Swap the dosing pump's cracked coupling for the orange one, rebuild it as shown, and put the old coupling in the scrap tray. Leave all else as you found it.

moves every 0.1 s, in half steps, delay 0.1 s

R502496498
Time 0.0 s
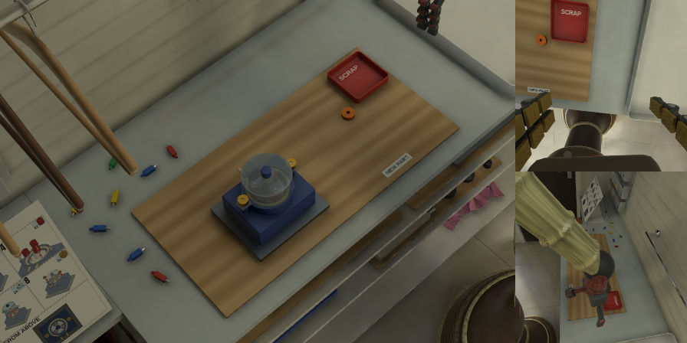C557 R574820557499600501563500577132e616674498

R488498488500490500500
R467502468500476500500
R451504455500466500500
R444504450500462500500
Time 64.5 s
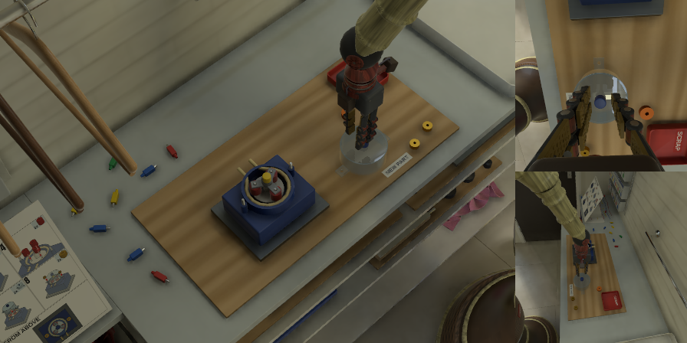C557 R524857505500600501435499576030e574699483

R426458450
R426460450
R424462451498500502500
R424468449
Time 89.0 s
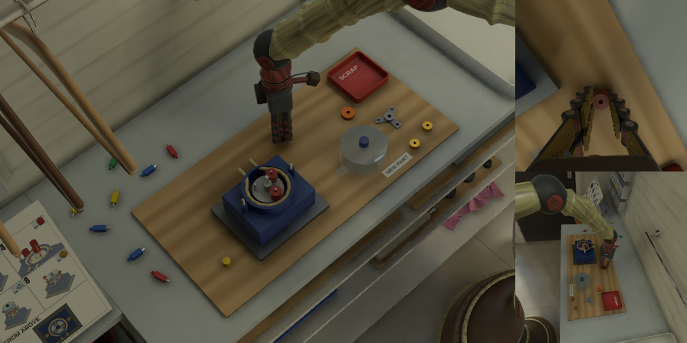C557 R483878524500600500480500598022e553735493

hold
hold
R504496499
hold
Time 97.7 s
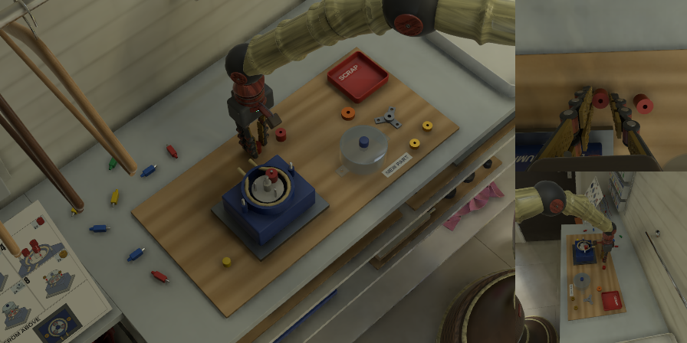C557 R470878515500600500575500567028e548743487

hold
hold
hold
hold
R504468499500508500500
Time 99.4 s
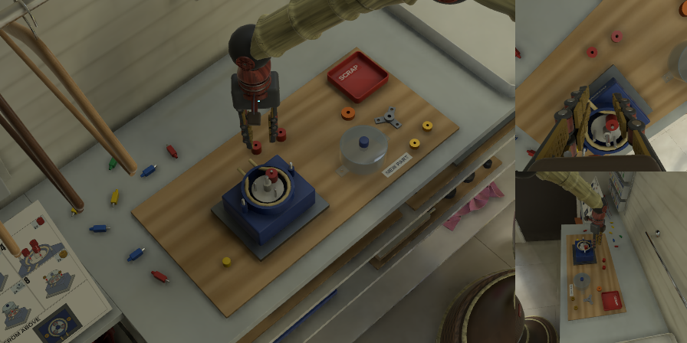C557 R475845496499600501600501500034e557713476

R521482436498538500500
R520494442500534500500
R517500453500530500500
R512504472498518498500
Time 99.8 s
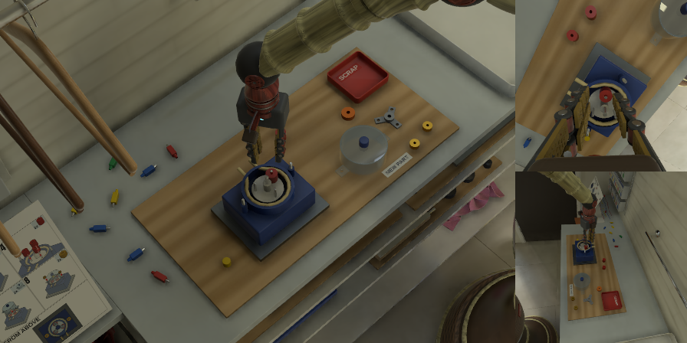C557 R479843483499600501596501473034e559707469

hold
hold
hold
Re488502500
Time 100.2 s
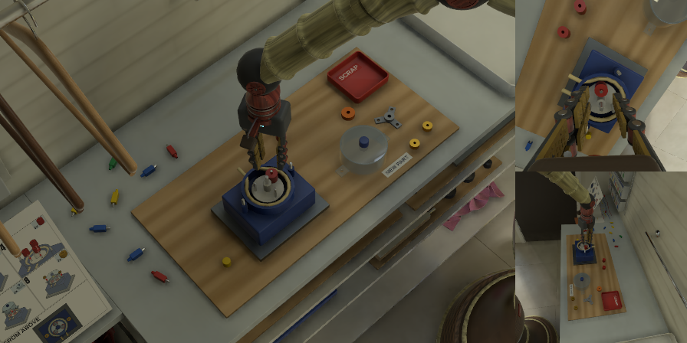C557 R479844481500600500595500468034e559707467

hold
R504504499500502500500
R504516501500508500500
R504530501500510500500
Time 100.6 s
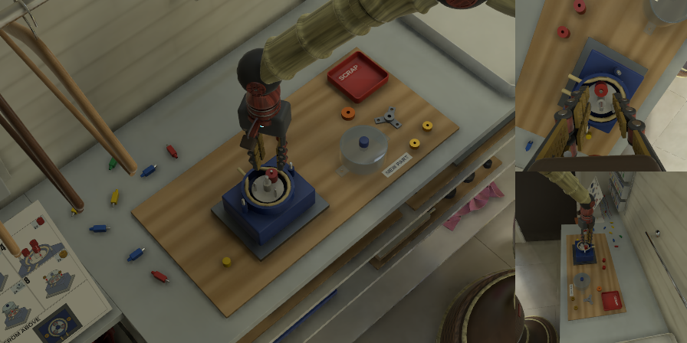C557 R479845481500600500594500467034e559706467

R504536501
R504536499
R502532500
R502522500
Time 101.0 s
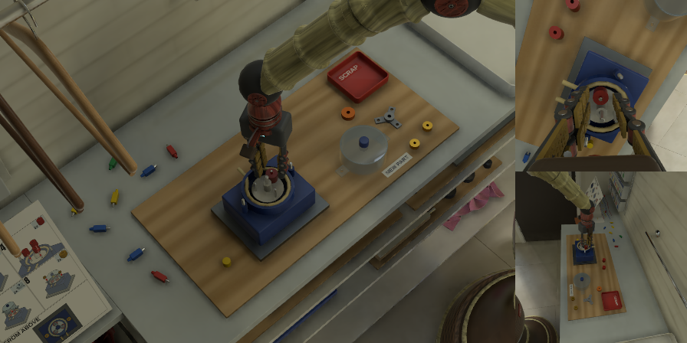C557 R480853481500600500593500464034e556711468

hold
hold
hold
hold
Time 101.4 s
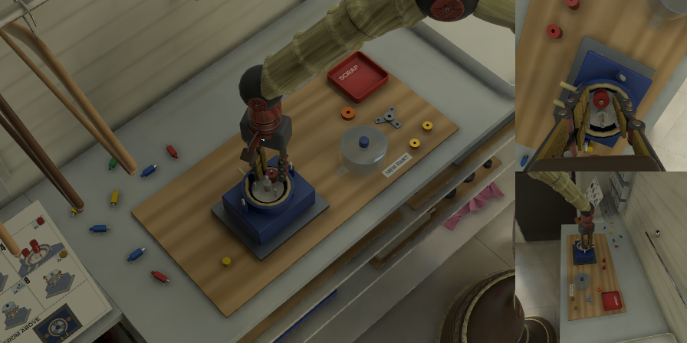C557 R479855481500600500593500464034e555713468

R504498499500500500482
hold
R502496500
hold
hold
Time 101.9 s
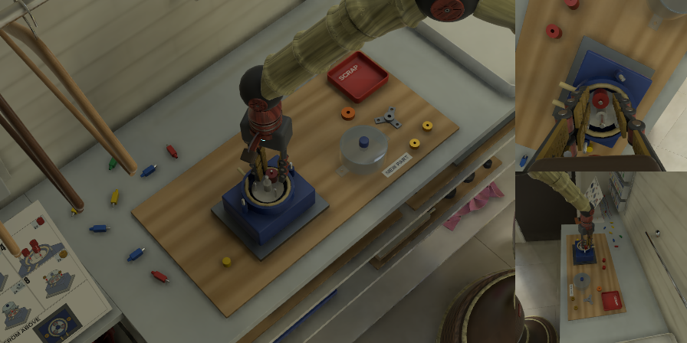C557 R480856481500600500593500464034e555713468

hold
hold
hold
R504496501500500502492
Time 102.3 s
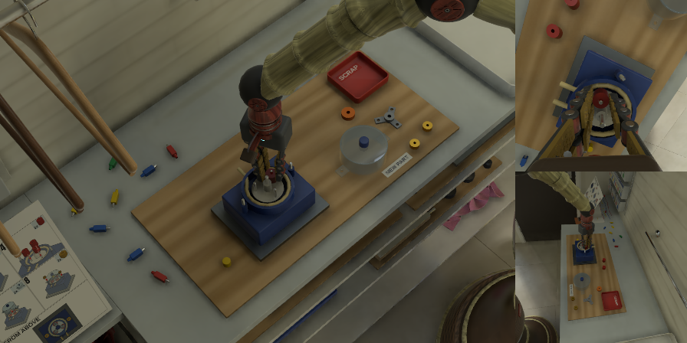C557 R479855481500600500593500464022e555713468

hold
hold
hold
R502496500500500500504
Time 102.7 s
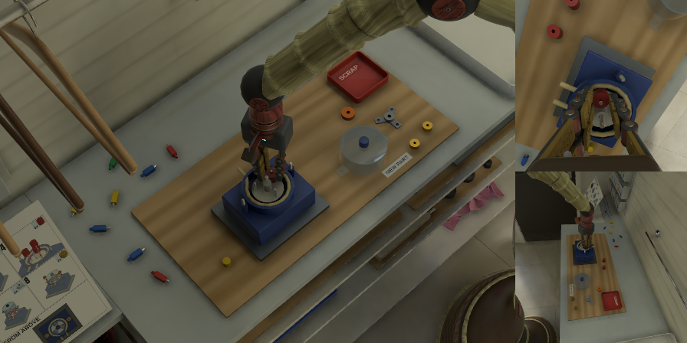C557 R480855481499600500593501464022e555713468

hold
hold
hold
R504480499
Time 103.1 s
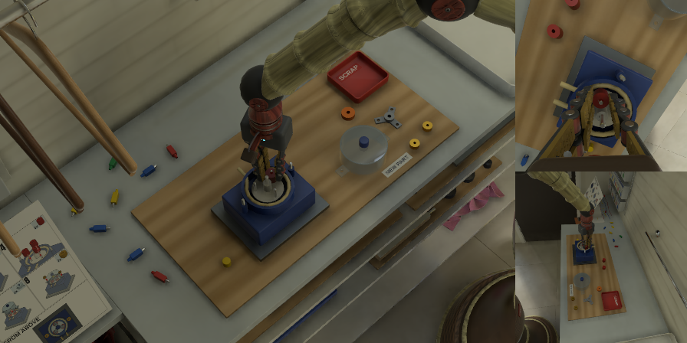C557 R479855481499600500593500464022e555713468

R504464499
R502454500
R502452502
R505444505
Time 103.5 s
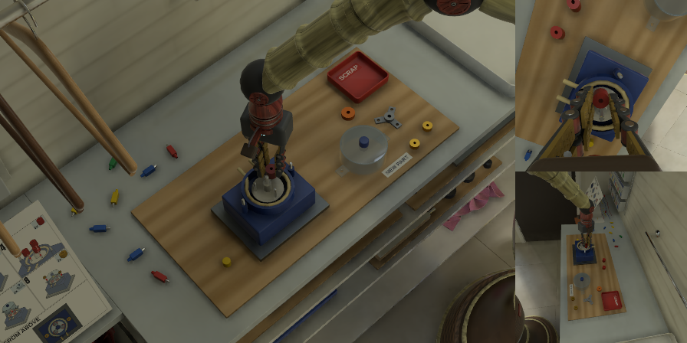C557 R480850481499600500593501464022e557709467

R512438514
R534452539
R556476564
R566506575
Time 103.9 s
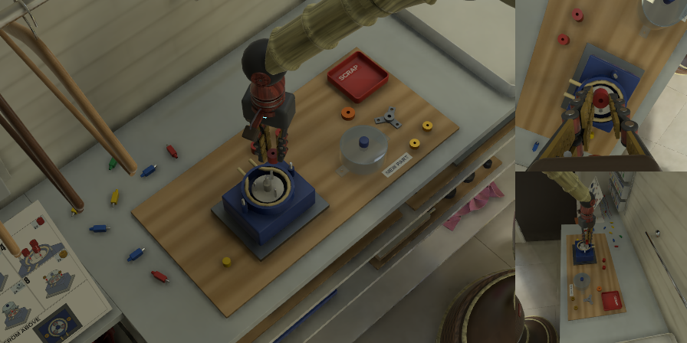C557 R482839484499600500593501464022e563702469

R561530574
R554556563
R544572550
R536584537
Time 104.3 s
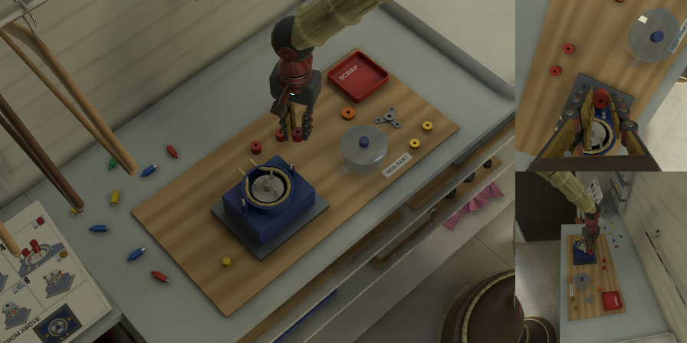C557 R495845500499600499593500464022e566701478

R524588529
R517590518
R511586508
R507568503
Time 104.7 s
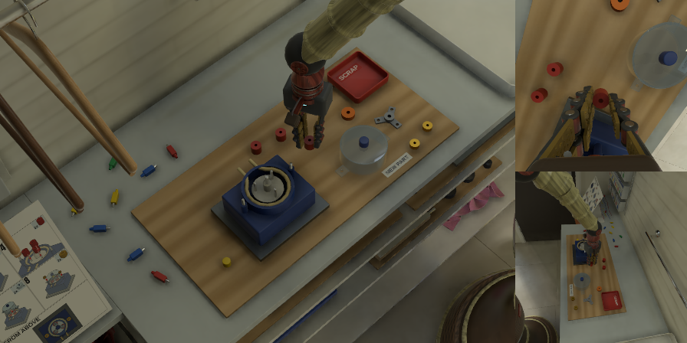C557 R500865506500600500593500464022e561713484

R504550499
R502528500
R504514499
hold
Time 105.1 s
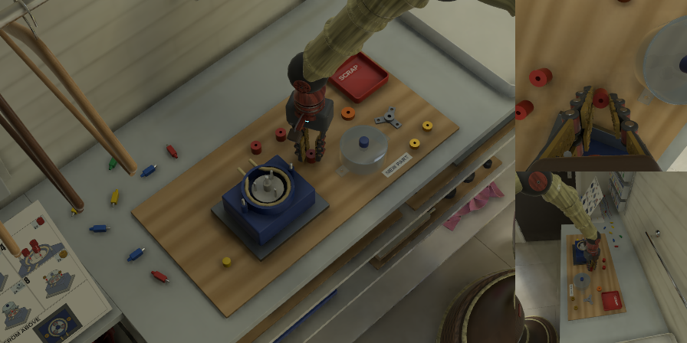C557 R501877507500600500593500464022e558722485

hold
R502496500
hold
R502498500500500500512
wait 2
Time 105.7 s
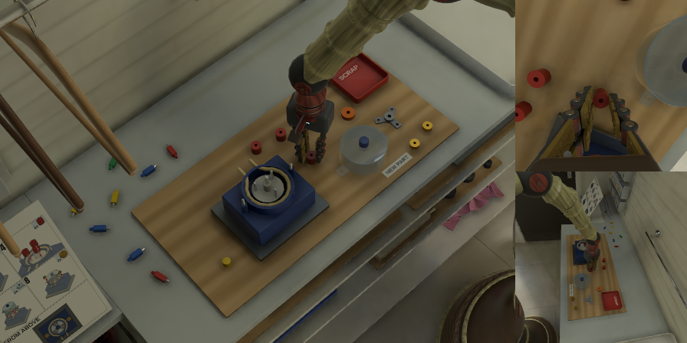C557 R501878507500600500593501464022e558722486

hold
hold
hold
hold
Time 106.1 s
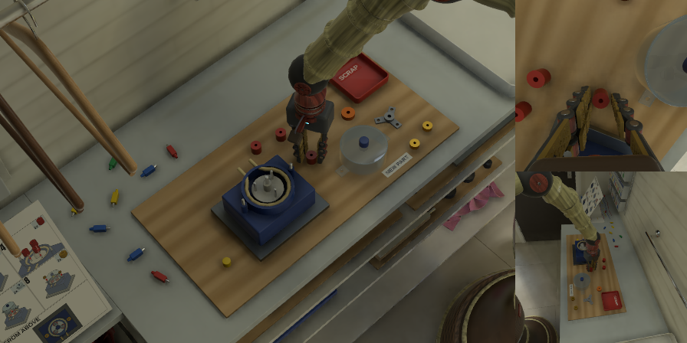C557 R501878507500600500593500464034e558723486

hold
R502468500500498500493
R502438500500494500500
R497412494500486500500
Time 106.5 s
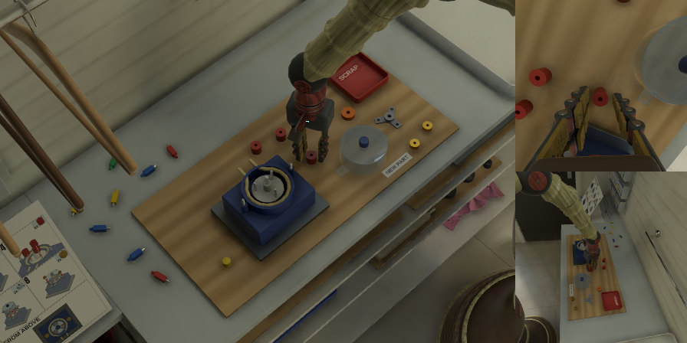C557 R501875507500600500594500465034e558721485

R494404487500478500500
R485402478500474500500
R477408467500474498500
R467420452500476498500
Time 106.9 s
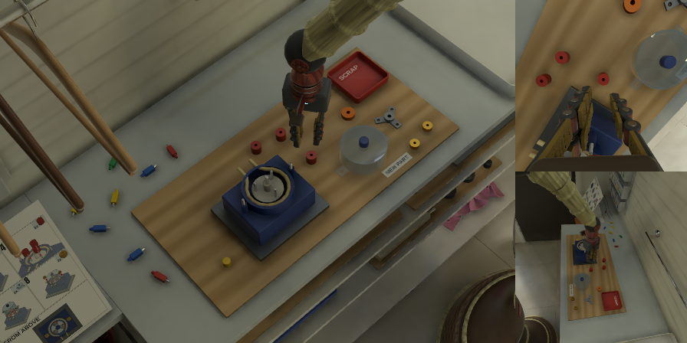C557 R498855503499600501598501480027e564708481

R457430442500476498500
R451448430498474498500
R448464425498474500500
R448484425500476500500
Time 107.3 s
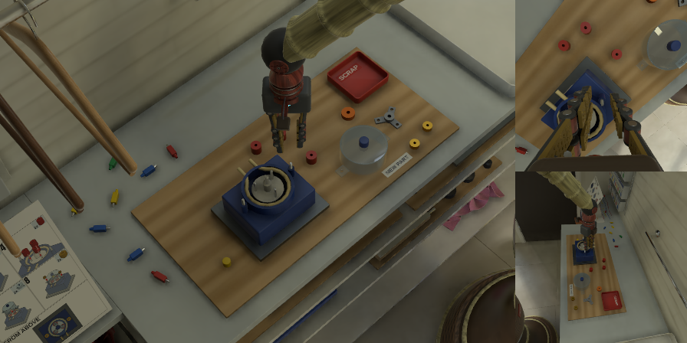C557 R488843490500600500600500498027e565701473

R451494428500478500500
R462506445498482500500
R476510463498488500500
R491506481
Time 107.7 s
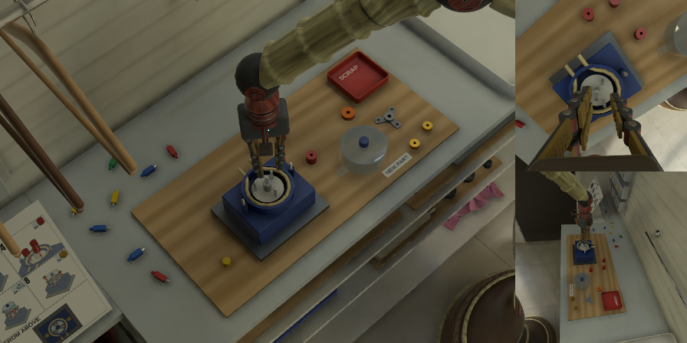C557 R478843476500600500599500513027e559705465

R499498494498498502500
hold
hold
R502512502500496500500
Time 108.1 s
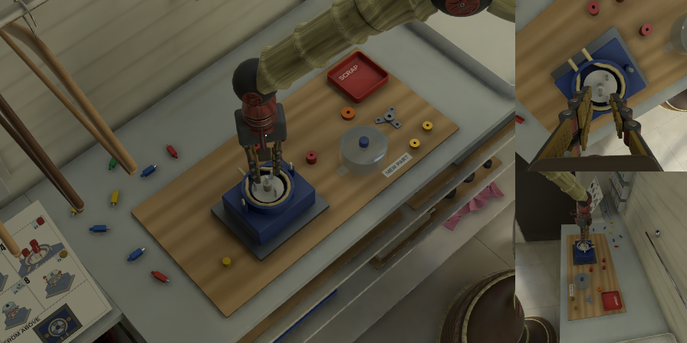C557 R478843475500600500599500515027e558707464

R502528502500494500500
R502540500500496500500
R500538500500498502500
R504538499
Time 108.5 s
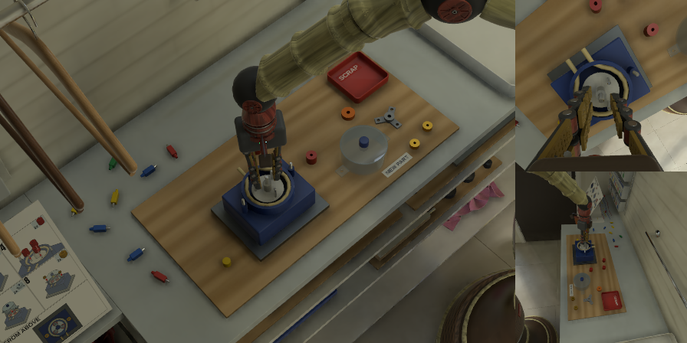C557 R477850475500600500598500518027e556710464

R504530501
R504516501
hold
R504496499
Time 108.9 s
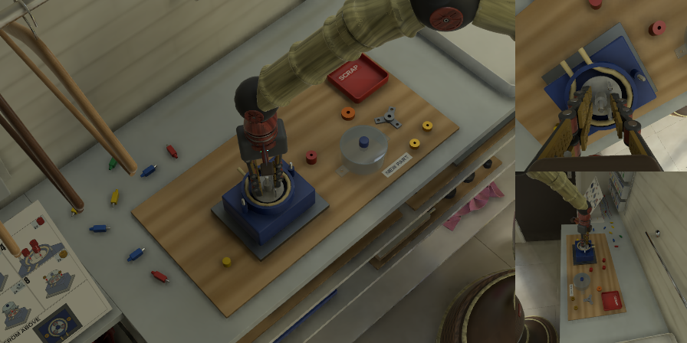C557 R477856475500600500598500518027e554715465

hold
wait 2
R502496500500500500483
hold
hold
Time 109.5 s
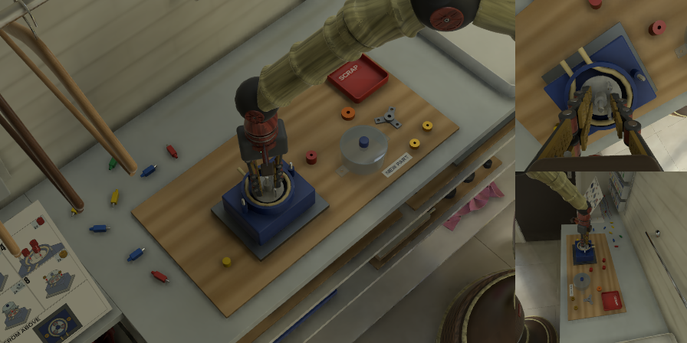C557 R477856475500600500598500518027e554715464

hold
hold
hold
hold
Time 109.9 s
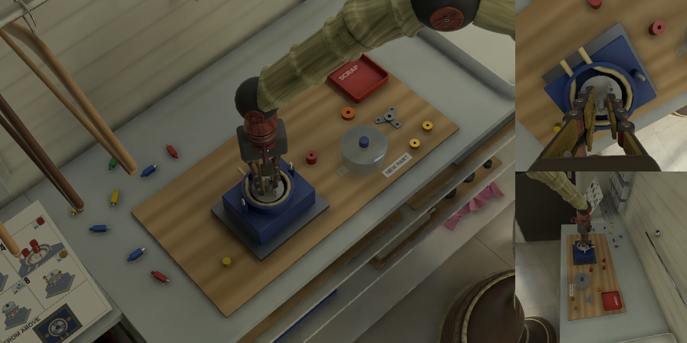C557 R477856475500600500598500518016e554715464

hold
R502496502500500500494
hold
hold
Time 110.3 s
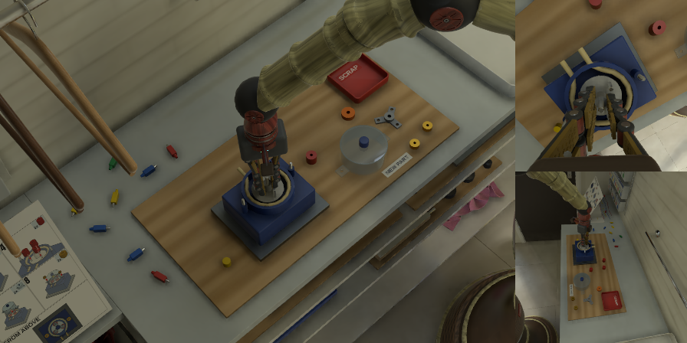C557 R477856475500600500598500518015e554715464

hold
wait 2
R504478499
R504462499
R502452500
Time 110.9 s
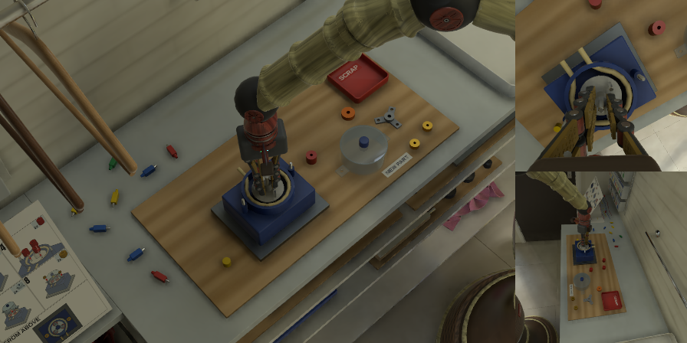C557 R477855475500600500598500518015e554714464

R504456499
R502456500
R504456501
R508450515
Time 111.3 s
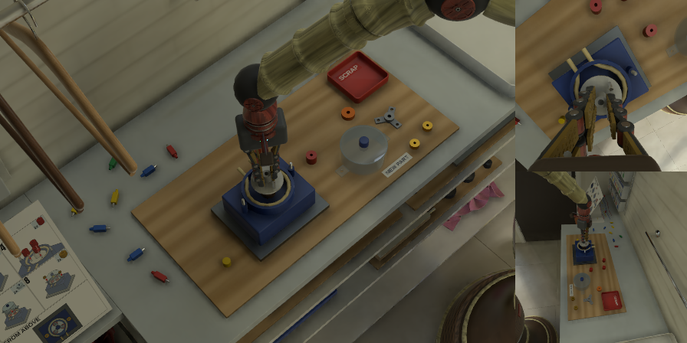C557 R478846475500600500598500518015e557708464

R519450532
R531470558
R544498580
R550522592
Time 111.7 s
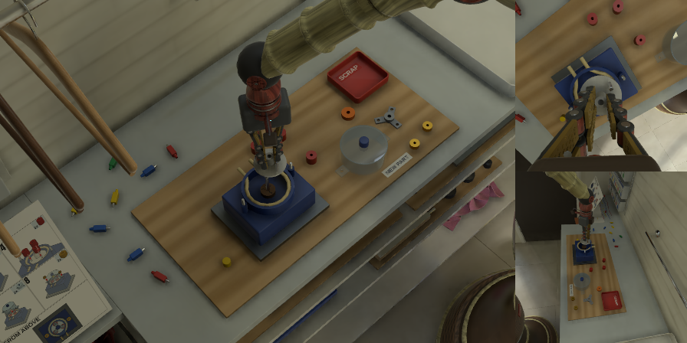C557 R481838481499600500598501518015e562702467

R548532590
R547540586
R545544584
R545548582
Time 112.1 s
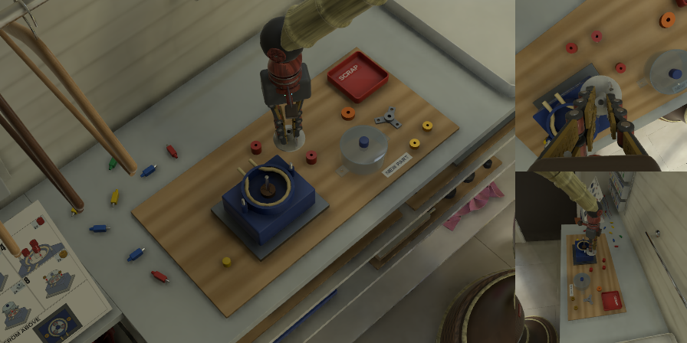C557 R490845501500600499598500518015e564704478

R544552580
R542558577
R539566571
R533574558
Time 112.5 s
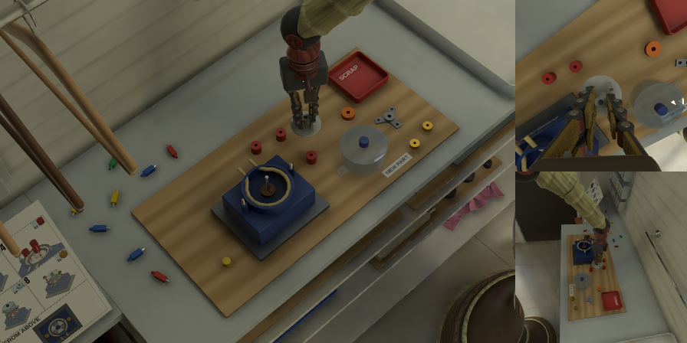C557 R499857518500600500598500518015e565710489

R525574543
R514564524
R507548509
R504530501
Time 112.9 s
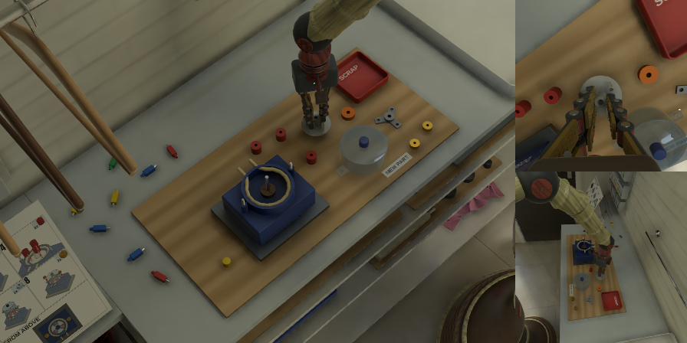C557 R504873528500600500598500518015e563721497

R504516499
R502504500
hold
hold
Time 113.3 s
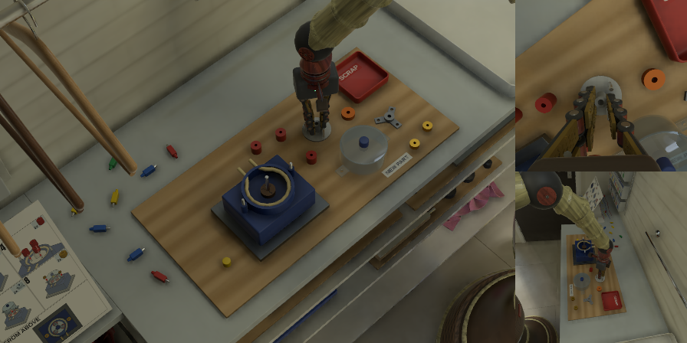C557 R504878528500600500598500518015e561725498

R502498500500500500512
Re491504505
hold
hold
hold
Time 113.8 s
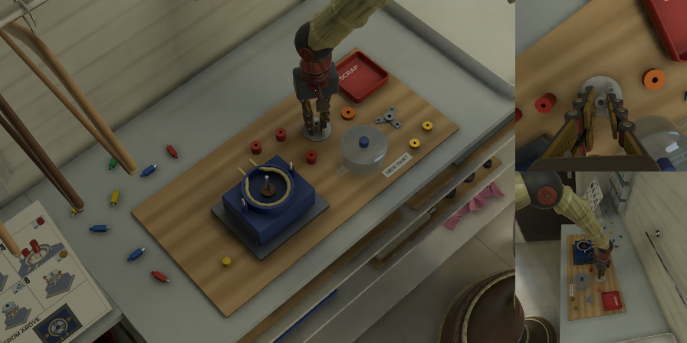C557 R504878528500600500598500518020e561725498

hold
hold
hold
R502468500500502500513
R502438498500504500500
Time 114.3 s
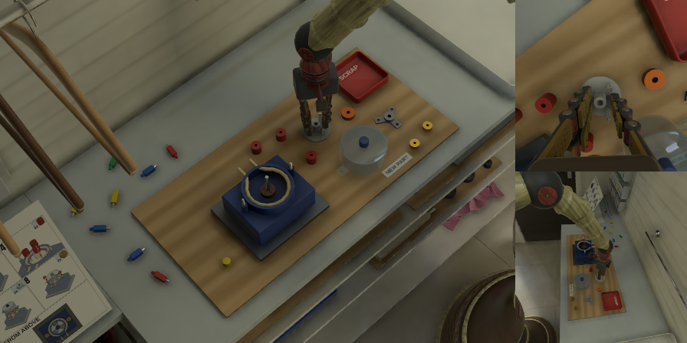C557 R504878528500600500598500518027e561725498

R494420485500516502500
R489422467500530500500
R479430453500536500500
R471438444500536500500
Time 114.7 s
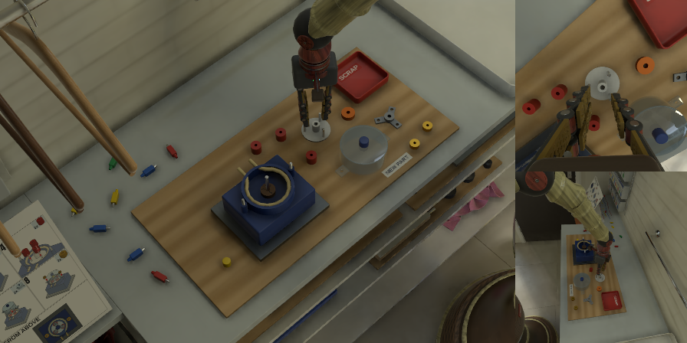C557 R503864525499600501600501506034e564714494

R469448438498536498500
R466450434498538498500
R470456432500538500500
R467458430500536500500
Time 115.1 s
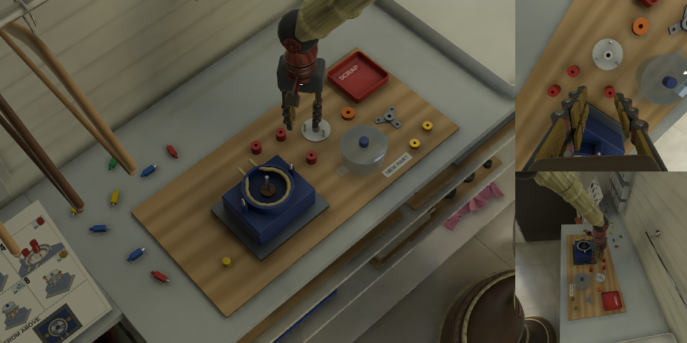C557 R496853512500600500598500479040e564708485

R469464428498536500500
R465466428498536500500
R465470426500536500500
R463472425500536500500
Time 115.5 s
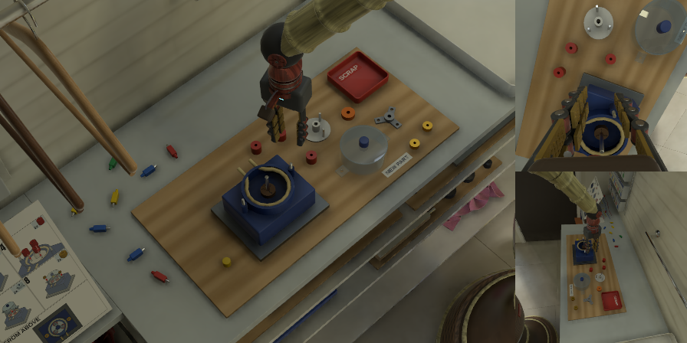C557 R488846496500600500589500453040e563704475

R465480424500536500500
R467486428500534502500
R475500443498530502500
R484508460498522502500
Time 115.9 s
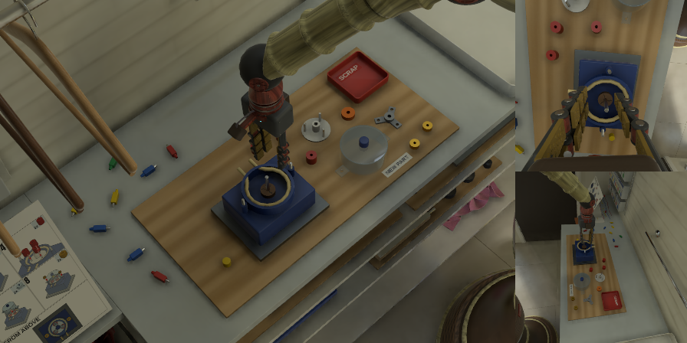C557 R480842480500600501573501432040e560705466

R493508481498512500500
hold
hold
hold
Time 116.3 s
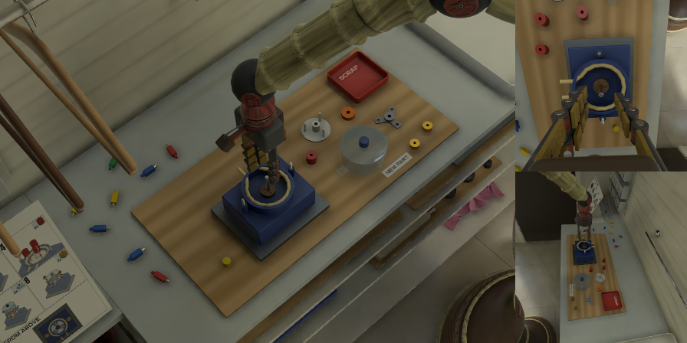C557 R477844475500600500566500424040e558707464

hold
hold
R502512500
R502528500
